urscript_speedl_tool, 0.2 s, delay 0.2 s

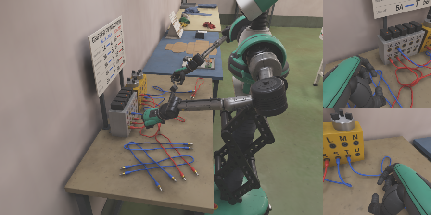R 90 709 1432, -31 88 -37, -66 8 75, 12, tips 18 28 106, 18 66 108, 6 43 74, -10 40 66, -22 39 60. L -35 638 902, 10 87 49, 98 1 -21, 13, tips 18 -27 106, 17 -67 108, 6 -43 74, -10 -40 66, -22 -39 59. Base. Camera 818, 0 53 85, 100 0 0

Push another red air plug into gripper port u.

speedl(in_tool([-0.158, -0.119, -0.014, 0.25, -0.29, -0.95]), a=5) # right
rq_move(223) # right
set_thumb([0.000, 0.000, 0.000]) # right
set_index([0.000, 0.000, 0.000]) # right
set_middle([0.000, 0.000, 0.000]) # right
set_ring([0.000, 0.000, 0.000]) # right
set_little([0.000, 0.000, 0.000]) # right
speedl(in_tool([0.000, 0.000, 0.000, 0.00, 0.00, 0.00]), a=5) # left
rq_move(219) # left
set_thumb([0.000, 0.000, 0.000]) # left
set_index([0.000, 0.000, 0.000]) # left
set_middle([0.000, 0.000, 0.000]) # left
set_ring([0.000, 0.000, 0.000]) # left
set_little([0.000, 0.000, 0.000]) # left
set_base([0.000, 0.000, 0.00])
